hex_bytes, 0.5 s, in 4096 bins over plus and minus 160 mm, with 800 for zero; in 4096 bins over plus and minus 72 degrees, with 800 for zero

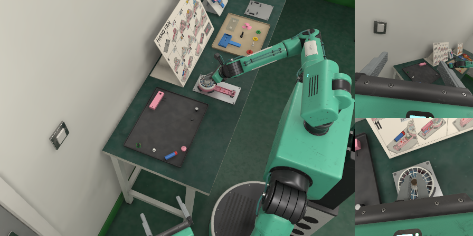R 180 1444 1192, -55 75 36, 55 -1 84, 13. L -38 1050 342, -41 7 91, 90 -13 41, 110. Base. Camera 1526, 1 84 54, 100 -1 0

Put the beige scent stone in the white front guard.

7A47F085E80180780FE3D800800800800800800000800800800
